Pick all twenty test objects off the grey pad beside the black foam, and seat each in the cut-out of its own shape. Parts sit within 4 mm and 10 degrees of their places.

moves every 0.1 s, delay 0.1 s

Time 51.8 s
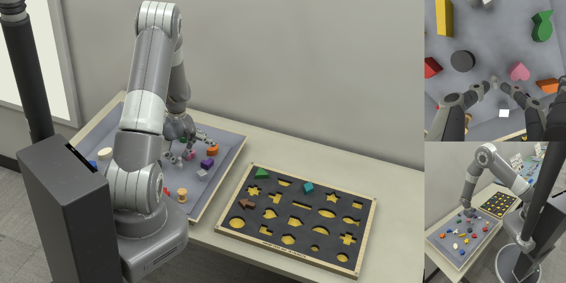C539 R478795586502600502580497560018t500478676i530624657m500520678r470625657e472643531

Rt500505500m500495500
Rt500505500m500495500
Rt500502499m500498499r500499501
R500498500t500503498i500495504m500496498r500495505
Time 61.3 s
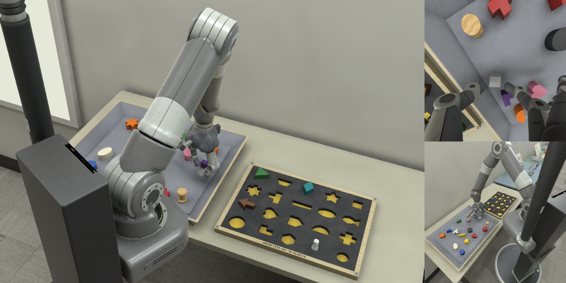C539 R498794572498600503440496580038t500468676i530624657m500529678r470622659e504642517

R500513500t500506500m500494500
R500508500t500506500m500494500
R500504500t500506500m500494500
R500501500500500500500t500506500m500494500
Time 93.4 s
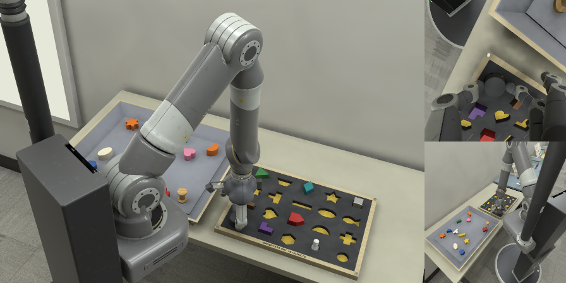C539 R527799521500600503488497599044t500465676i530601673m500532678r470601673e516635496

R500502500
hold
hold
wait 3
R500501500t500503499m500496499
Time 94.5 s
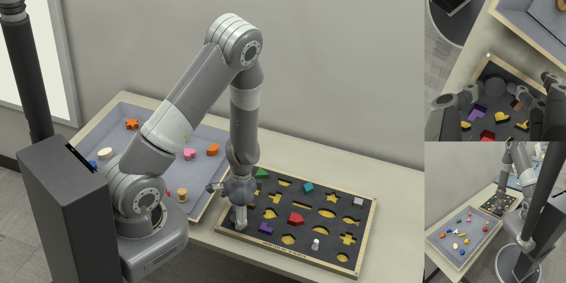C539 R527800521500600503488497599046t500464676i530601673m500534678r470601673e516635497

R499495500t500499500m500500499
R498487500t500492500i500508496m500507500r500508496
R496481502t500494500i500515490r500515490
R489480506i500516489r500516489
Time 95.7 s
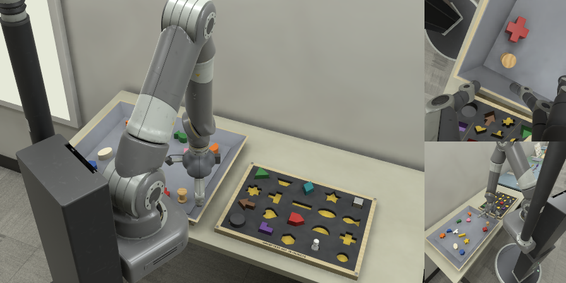C539 R491789542500600503495497600062t500456676i530624657m500542678r470622660e487626509

R449500527500502501500r500503497
R450500526501502500500e470504515
R449500526501502500500r500503497e470505514
R450500527500502501500e469506513
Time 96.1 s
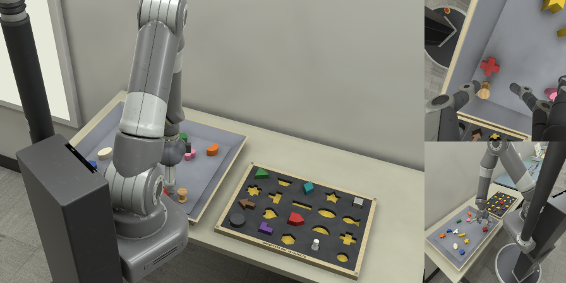C539 R468789555500600503499497600062t500456676i530625657m500542678r470621661e472628517

R450500527500502501500e469508512
R450500527501502500500r500503497e471508511
R449499527501502500500e472509510
R450499526500502500500r500503497e472511510
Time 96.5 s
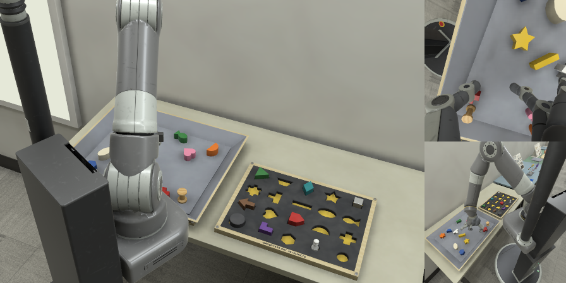C539 R446789567500600503502497600062t500456676i530625657m500542678r470619662e459632522

R452500525500502500500r500503497e473512510
R459502521501502501500r500506494e477512509
R468503517501502501500
R479504511
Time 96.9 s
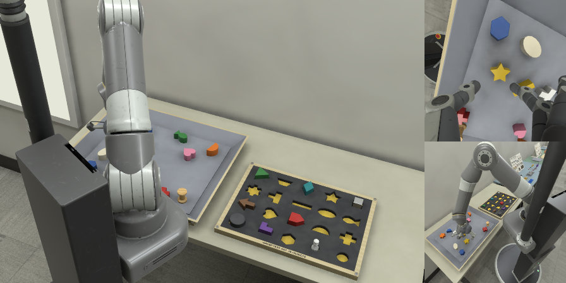C539 R428790578500600503506497600062t500456676i530625657m500542678r470618662e448638527

R489506506
R496505503
hold
R500501500
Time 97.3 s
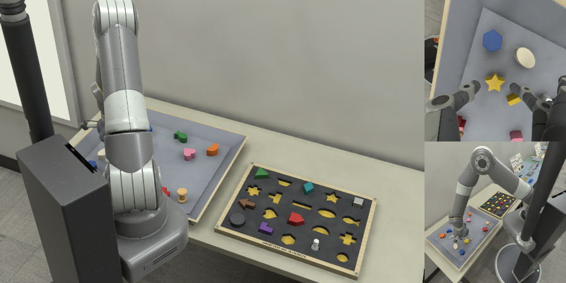C539 R425792580500600503506497600062t500456676i530625657m500542678r470619662e446640528

hold
hold
hold
R500502499
R500506499
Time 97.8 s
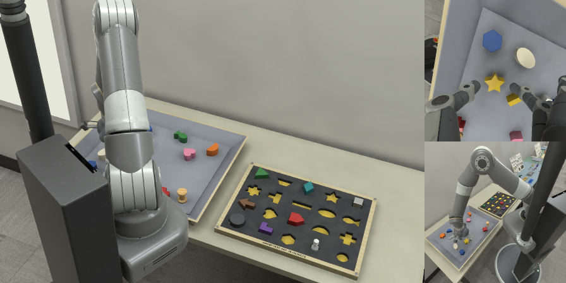C539 R424792580500600504506496600062t500456676i530625657m500542678r470619662e446640529

R500511500
R500515500t500504500m500496500
R500513500t500505500m500495500
R500509500m500495500
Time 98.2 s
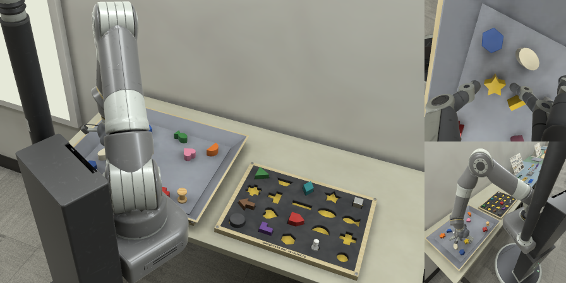C539 R424798579500600503506497600060t500457676i530625657m500540678r470619662e445644532

Rt500505500m500495500
R501501499t500505500m500495500
Rt500505500m500495500
Rt500501500m500497499
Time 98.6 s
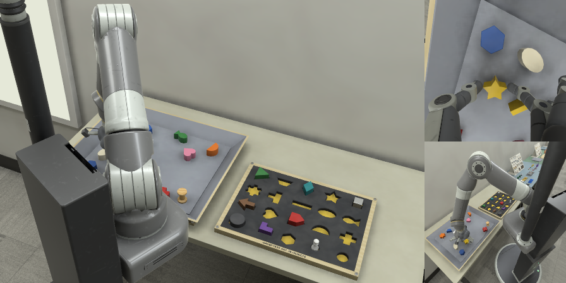C539 R424799579500600503506497600050t500462676i530625657m500536679r470619662e445645532

R500498500t500504499i500495504m500492498r500503498
R500494500i500493506r500499501
R501486500t500506499i500493506m500491498r500496503
R504479499i500492506r500493505
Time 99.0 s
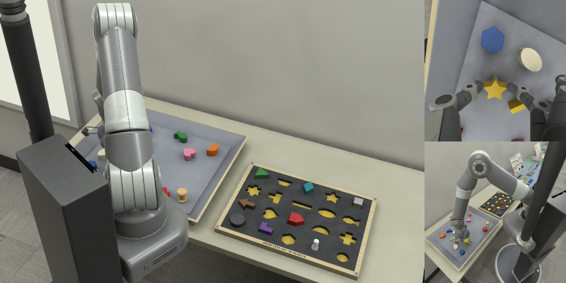C539 R425796579500600504506497600049t500462676i530619662m500535678r470619662e445642530

R512476498500499500500i500492506r500494505
R522479497500498500500t500505499i500492506r500493505
R539486495499497500500i500492505r500493505
R553493493499495500500i500492505r500496503
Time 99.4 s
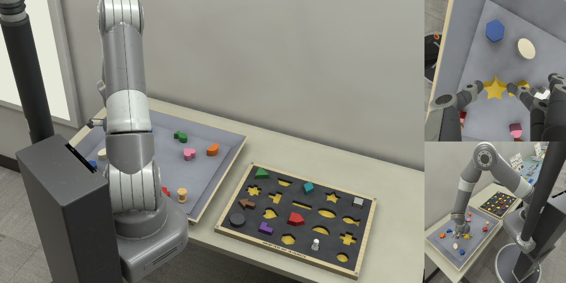C539 R435788578500600504503496600049t500463676i530610669m500535678r470610669e453635525

R564497492500494500500
R569499490500494500500i500494503
R571500490500494500500r500502499
R572501490499493500500
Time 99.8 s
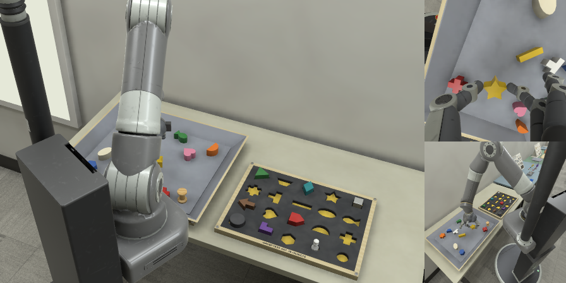C539 R465787573499600504493496600049t500463676i530602673m500535678r470609669e473632521

R571500491499493500500
R571500490500494499500
R571500490500494499500
R572500490500494500500
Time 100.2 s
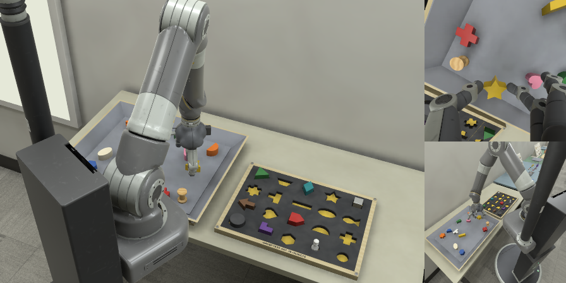C539 R496787568499600504482496598049t500463676i530601673m500535678r470609670e493633515

R572500490500494500500
R571500490500494499500
R570500491500493499500
R571500491500493500500
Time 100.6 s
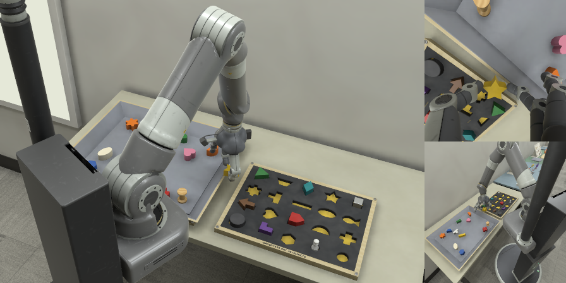C539 R528787562499600503472496596049t500463676i530601673m500535678r470609670e511637506

R572500490500494500500
R571499490500494499500
R571499490500493499500
R571500491500493499500
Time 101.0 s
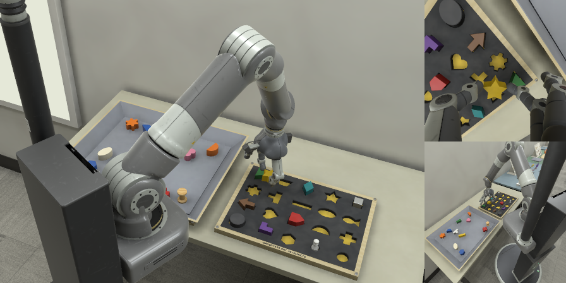C539 R560787557498600503462497592049t500463676i530601673m500535678r470609670e527646497

R571501491500494499500
R570501491500494499500
R565502491500494499500
R559504492500495499500
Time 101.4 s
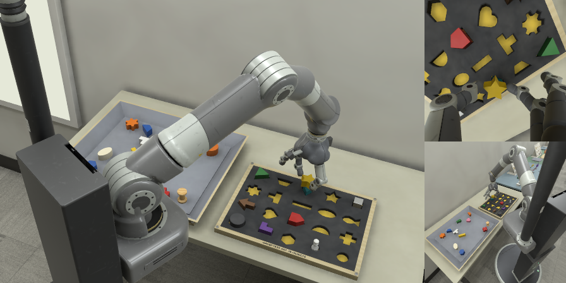C539 R591787552498600503453497588049t500463676i530601673m500535678r470609670e539659492

R545509494501496499500
R530514496501497499500
R515515498
R505513500
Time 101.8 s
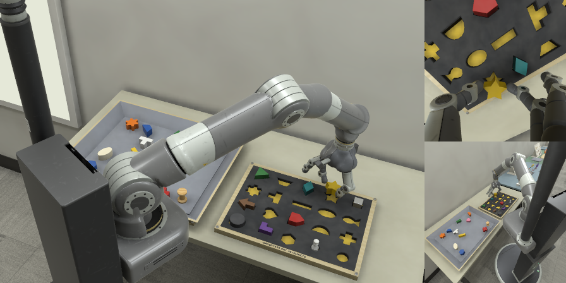C539 R606793549498600503449496586049t500463676i530601673m500535678r470609670e545671491

R500509500500500499500
R500504500
hold
hold
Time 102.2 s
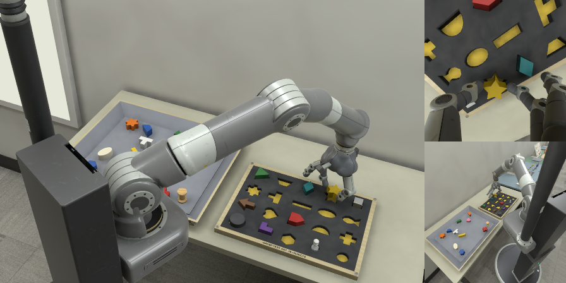C539 R606795549499600503449497586049t500463676i530601673m500535678r470609670e546672492

R499500500
hold
R500500500
hold
hold
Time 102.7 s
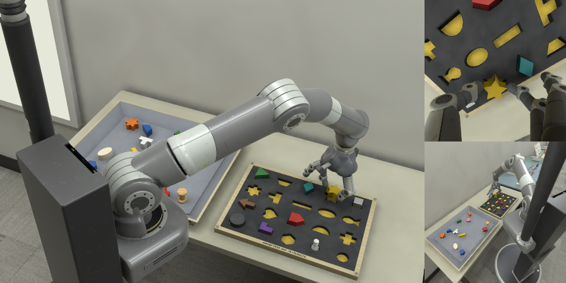C539 R606795549499600503449497586049t500463676i530601673m500535678r470609670e545672492

R500502500500499501500
R499503500
R500505500500499500500
R500507501
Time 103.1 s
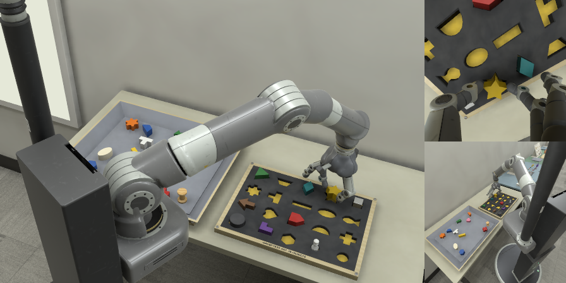C539 R606797549498600503448496585049t500463676i530601673m500535678r470609670e546674492

R500507500
R500506500
R500504500
hold
